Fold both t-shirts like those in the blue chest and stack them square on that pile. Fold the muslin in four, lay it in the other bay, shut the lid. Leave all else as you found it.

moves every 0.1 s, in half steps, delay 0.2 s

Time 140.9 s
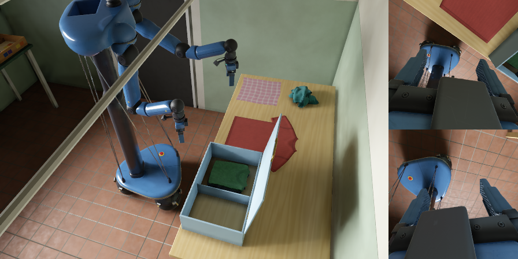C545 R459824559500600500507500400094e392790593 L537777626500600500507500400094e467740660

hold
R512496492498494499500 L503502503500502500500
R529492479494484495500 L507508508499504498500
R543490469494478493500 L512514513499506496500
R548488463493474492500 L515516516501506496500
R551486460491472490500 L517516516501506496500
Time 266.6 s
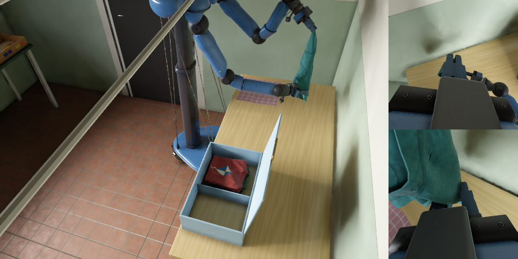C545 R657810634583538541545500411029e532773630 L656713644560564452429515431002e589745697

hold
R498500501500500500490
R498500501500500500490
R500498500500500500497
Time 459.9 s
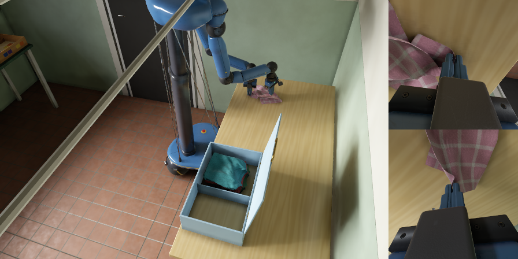C545 R618847680511599504572489569002e535793659 L582867705502600500406502534006e512789742

R521456521504488499500 L493456510499528496500
R523454522504488499500 L493454512500530494500
R522452525504490499500 L496450514500530494500
R523448529505490496500 L495446518502530493500
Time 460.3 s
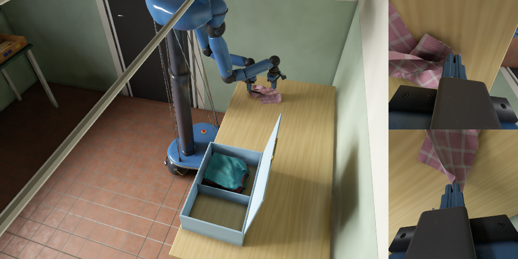C545 R622839684511599507567487573002e538792660 L581859707505600498414505551002e508790744

R524448531505488496500 L495444520502532491500
R524450531504488499500 L495442524501532489500
R526450532504488499500 L496438528502532487500
R525450536506488498500 L497436532502532487500
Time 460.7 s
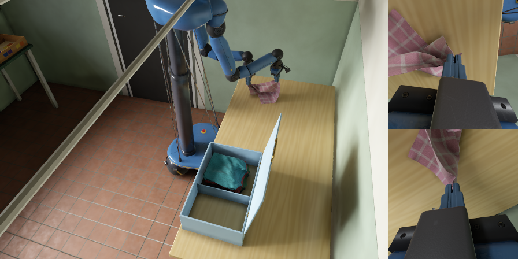C545 R627828690513599512560483578002e545790662 L580847711510599497429509570002e502792748

R526450538506490498500 L498436534503534489500
R524452539506490498500 L498438536503534489500
R524452541505490496500 L501438537503530489500
R524452541503490497500 L504438541503524489500
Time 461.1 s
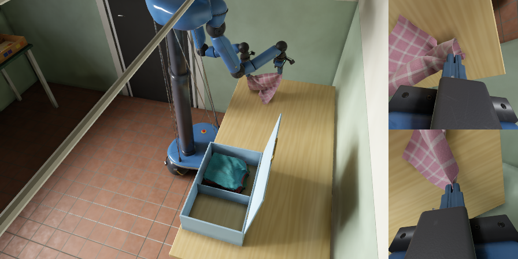C545 R633817697512598516553480582002e554786666 L580833718519598495450514585002e497793751

R525454543504490499500 L505438544505518488500
R524458545506490498500 L507440546505514488500
R524460545505492496500 L508442548503512489500
R523464543503492497500 L510446549503512491500
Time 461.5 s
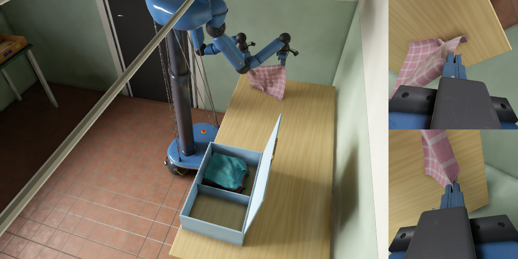C545 R638806706512597520546476586002e562781670 L580819727527596493468516594002e494794753

R521470544504492499500 L513452550505512490500
R522474546504492499500 L513458550505510490500
R522478546503494497500 L515466550503506491500
R519482544503496497500 L515472550502502493500
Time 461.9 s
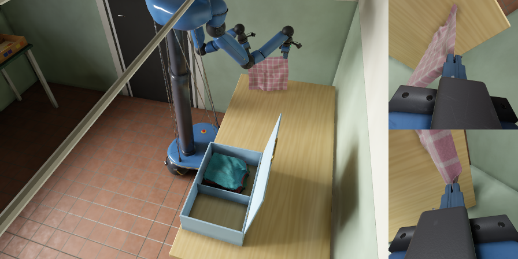C545 R644798716512596524540473588002e569776675 L582807738534594492479515597002e496794755

R517484543504496499500 L515476550502500493500
R516486541504496499500 L517480549504500493500
R517490537503496497500 L517486545505500494500
R511494522 L510492526
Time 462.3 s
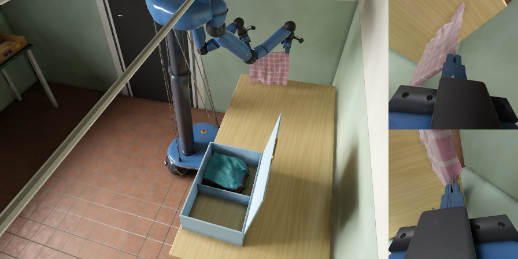C545 R648794726512596527536471588002e574770680 L586800749539592493482515597002e498793756

hold
hold
L498498499
hold
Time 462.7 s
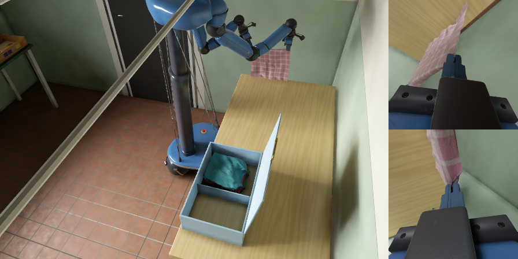C545 R651793732513595528534469589002e576767683 L588798756542591495483513598002e500793757

hold
hold
hold
L500500500
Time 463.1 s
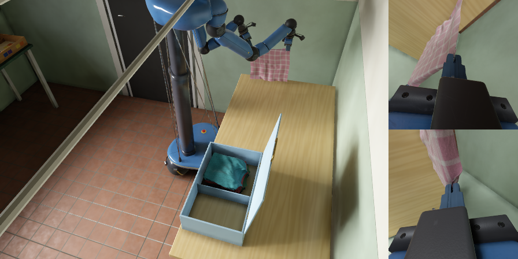C545 R650793731513595528534469589002e576767683 L588798756542591495483513598002e500793757

hold
hold
hold
hold
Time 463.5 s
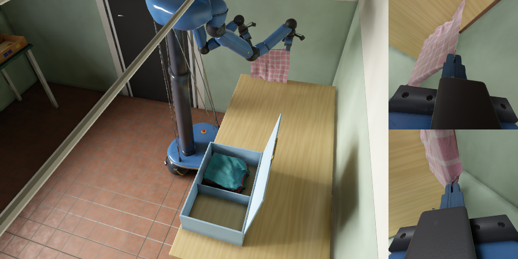C545 R650793732513595528534469589002e576767683 L588798756542591495483513598002e500793757

hold
hold
hold
hold
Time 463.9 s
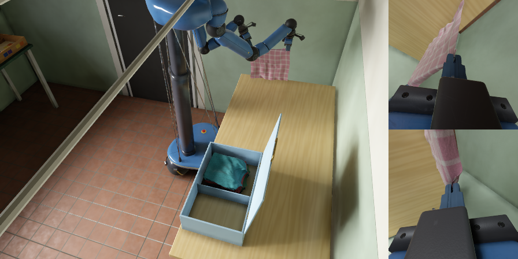C545 R650793732513595528534469589002e576767683 L588798756542591495483513598002e500793757

hold
hold
hold
hold
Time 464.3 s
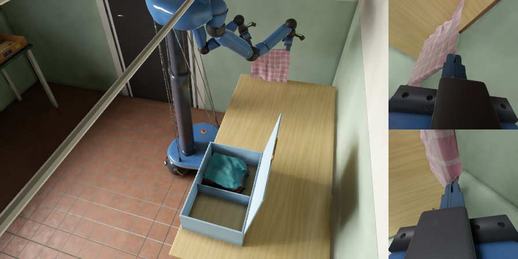C545 R650793731513595528534469589002e576767683 L588798756542591495483513598002e500793757

hold
hold
hold
hold
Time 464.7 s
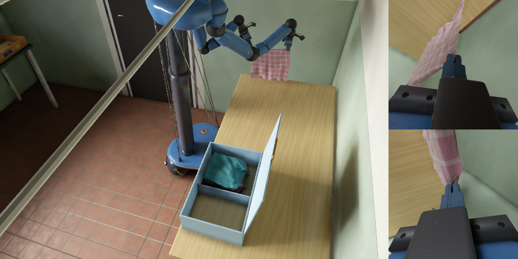C545 R650793732513595528534469589002e576767683 L588798756542591495483513598002e500793757

hold
hold
hold
hold
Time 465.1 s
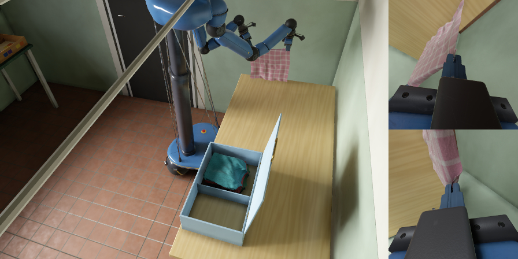C545 R650793732513595528534469589002e576767683 L588798756542591495483513598002e500793757

hold
hold
hold
hold
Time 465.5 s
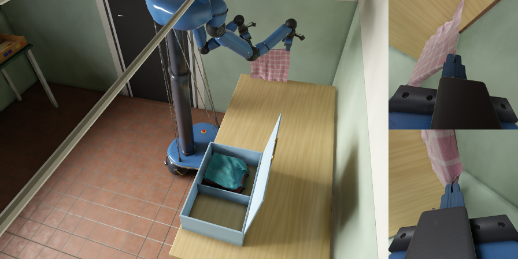C545 R650793732513595528534469589002e576767683 L588798756542591495483513598002e500793757

hold
hold
R501518504 L502518506501500504500
R502536508 L503534510500500506500
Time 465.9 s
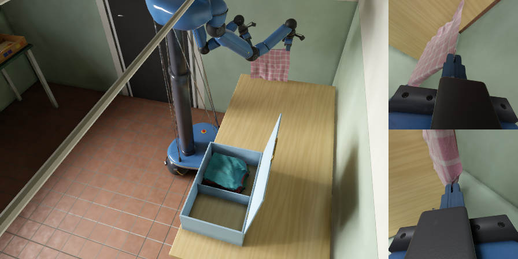C545 R650793732513595528534469589002e576767683 L588798756542591495483513598002e500793757

R501542502 L502538506500502508500
R497538490 L497538497502504508500
R490536474498500501500 L490536480502506508500
R482534461 L484534465502506508500
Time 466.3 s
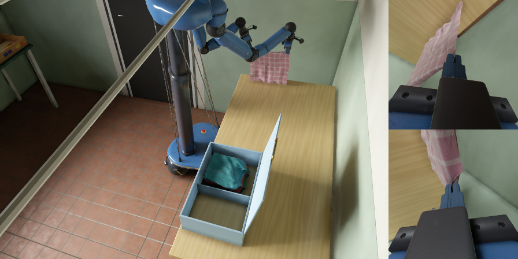C545 R650802732513595528534469589002e574769682 L589806757536593495483512598002e499793757

R479536458498500501500 L482534461502508508500
R482538459496500501500 L483534463502508508500
R484540459 L481538464502508508500
R482540459496500501500 L483540463502510508500
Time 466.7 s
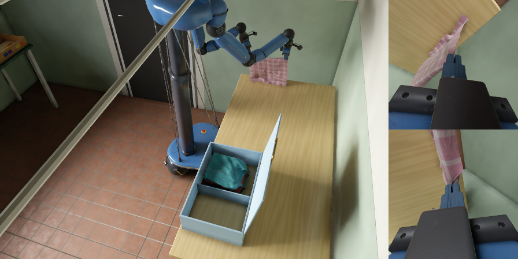C545 R647809724512596527535471589002e570774678 L586813750531595495488509599002e497794756

R482542459 L482540461502510508500
R483542457496498501500 L482540461502510508500
R481544456 L480540460502510508500
R481544456496500501500 L480540460502510508500
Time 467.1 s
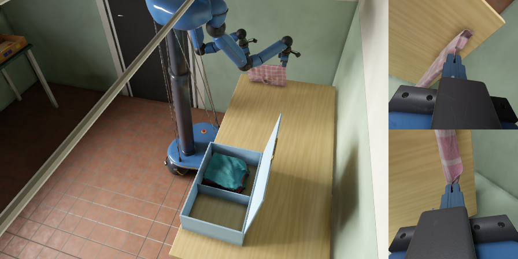C545 R643818715511596524535473590002e565779673 L582822741525597495494507600002e493794755

R481546456 L482542459503510510500
R483546457496500501500 L482542459503510510500
R483546455496500501500 L482542459502510508500
R481546456496500501500 L480544462502510508500
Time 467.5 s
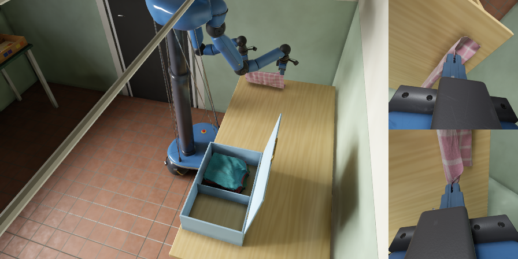C545 R639828705510597522535476591002e559784668 L578832732519598496501504600002e492794755

R481546458 L482544461502510508500
R481546458498500501500 L482542461502508508500
R483546457498500501500 L482540461502508506500
R484546459498500501500 L482542461502508506500
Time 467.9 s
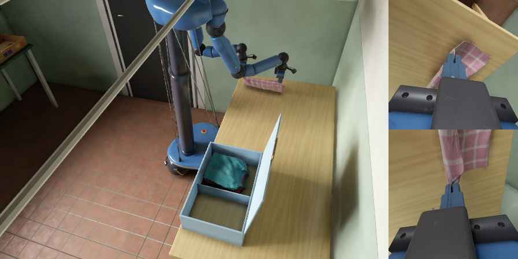C545 R634839696509598520535478591002e553787664 L574842724513599496508502600002e492794754

R484544459496500501500 L483542463502508506500
R484542461 L484540465502508506500
R483542463 L484538467502508506500
R485542465498500499500 L484538467502508506500
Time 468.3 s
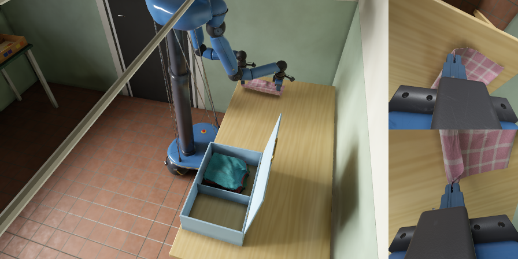C545 R631849686508598519535480591002e548789661 L570851715508600498514501599002e493794752

R485540465 L487536469502506506500
R486538467498500501500 L487534470502506506500
R488536468 L487532470502506506500
R487534470498500501500 L488532472502506506500
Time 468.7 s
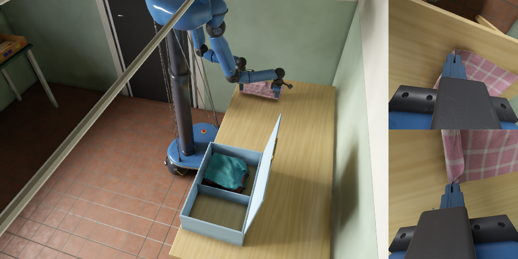C545 R627858679508598518535481592002e544790658 L567859708504600499519500598002e496794750

R487532470 L488530474501506504500
R490530474498500501500 L489526478501506504500
R494518485 L492516488
L497506497
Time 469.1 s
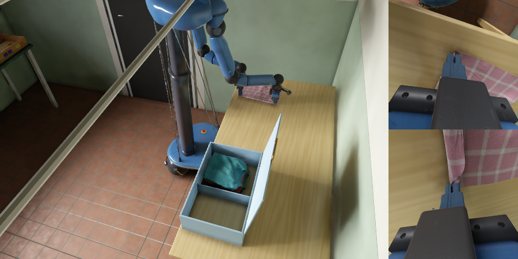C545 R624866672507598517535482592002e542791656 L564866702501600500524500597002e499793747

hold
hold
hold
hold
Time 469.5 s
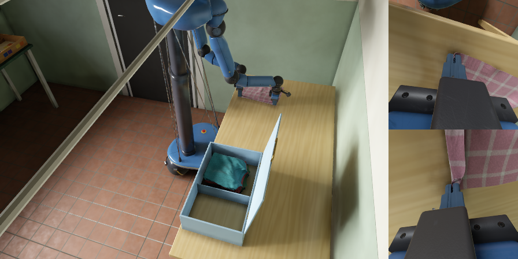C545 R624868671506598516535482592002e542791656 L564868701500600500525500597002e499792746

hold
R501500498499500498510 L499500498500500500510
R499498496500500500506 L496500495500500500506
R496498493500500500510 L495500491500500500510
R497498490 L495500489
R495500489500500500512 L497498488500500500516
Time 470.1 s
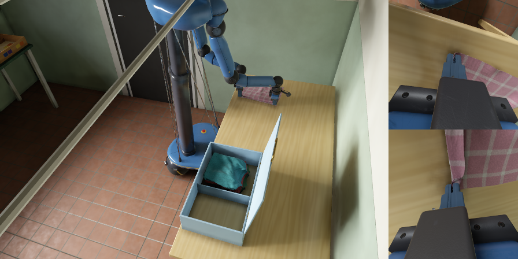C545 R623867671506598516535482592002e542791656 L564868700500600500525500597002e499792746

R495498491 L497498488
R495498491500500500506 L497498488500500500506
R497500490 L497500488
R495500491 L495500489
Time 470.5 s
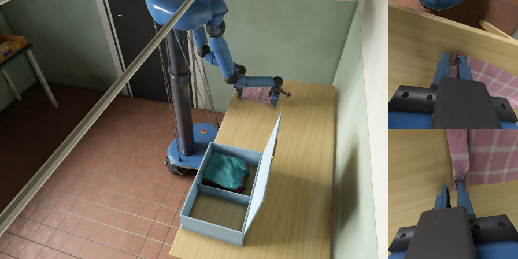C545 R623867669507598517535482592017e541791655 L562868698500600500525500597018e500792745

hold
R499498498 L499494498500498500500
R500492500498500501500 L499468498500490500500
R499484498 L499442498500482500505
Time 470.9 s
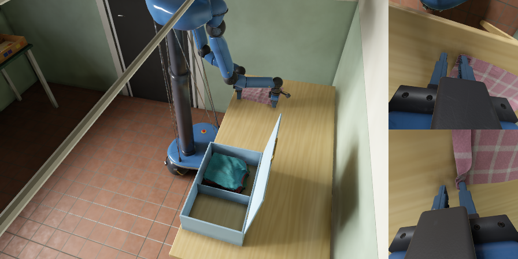C545 R622867667507598517535482592023e540792655 L562868696500600500525500597024e500792744

R498482499 L498444499500478500500
R499482498498500501503 L498462499501476502500
R499480498 L500478500501474502500
R500480500 L502486501500474500500
